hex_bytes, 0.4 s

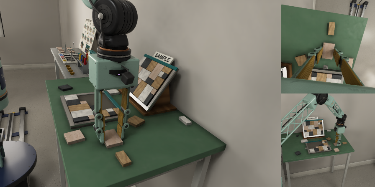R -63 353 515, 0 100 0, -88 0 -47, 50. Base. Camera 384, 3 38 92, 100 -8 0

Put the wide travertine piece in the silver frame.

70E7BC6BF8068035E3BCB800800800
